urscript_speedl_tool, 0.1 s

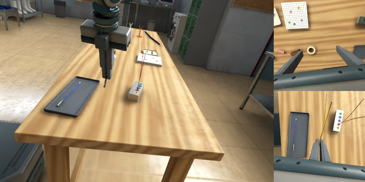R -57 256 550, 6 96 29, 98 0 -19, 5. L -37 170 973, 0 100 0, 3 0 -100, 128. Camera 381, 8 48 87, 99 -16 0

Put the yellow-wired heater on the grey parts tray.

speedl(in_tool([-0.063, -0.164, 0.043, 0.02, -0.71, -0.11]), a=5) # right
rq_move(242) # right
speedl(in_tool([0.000, 0.000, 0.000, 0.00, 0.00, 0.00]), a=5) # left
rq_move(0) # left
